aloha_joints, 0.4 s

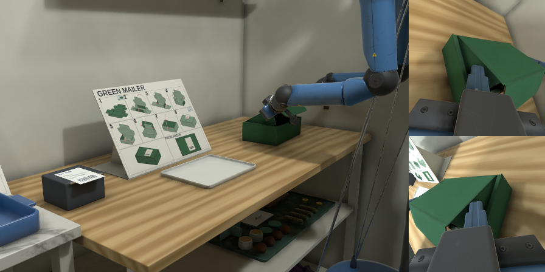R joints 20 -8 92 62 -69 -54, 487 -169 940, 57 67 -47, 48 -74 -47, 0. L joints -2 -16 99 56 -43 -37, 468 78 939, 66 -59 -47, -38 -80 47, 0. Torso joints 816. Base. Camera -331 1520 1255, 59 -77 -24, -79 -61 0
[-0.030, -0.286, 1.729, 0.975, -0.755, -0.638, 0.00, 0.353, -0.136, 1.599, 1.085, -1.209, -0.939, 0.00, 0.816, 0.000, 0.000, 0.000]

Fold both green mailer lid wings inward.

[-0.039, -0.293, 1.680, 1.058, -0.699, -0.761, 0.00, 0.358, -0.148, 1.554, 1.138, -1.174, -1.036, 0.00, 0.816, 0.000, 0.000, 0.000]
